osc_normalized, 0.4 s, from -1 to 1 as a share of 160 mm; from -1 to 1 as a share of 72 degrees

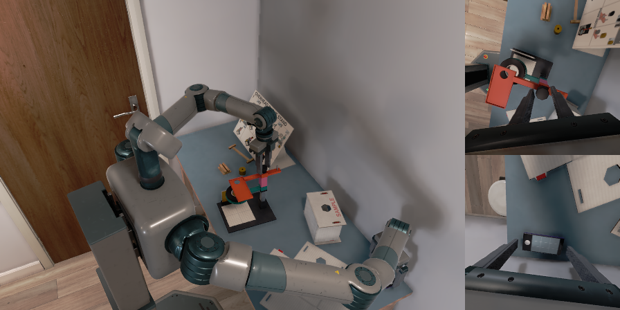R 746 -417 42, 10 -2 -99, 21 98 0, 128. L 565 126 257, 2 0 -100, 97 24 2, 43. Base. Camera -147 -739 1317, 41 63 -66, 83 -56 -2

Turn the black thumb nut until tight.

[0.000, 0.000, 0.000, 0.000, 0.000, 0.000, -1.00, 0.000, 0.001, 0.001, -0.013, 0.003, 0.579, 0.33, 0.000, 0.000, 0.000]
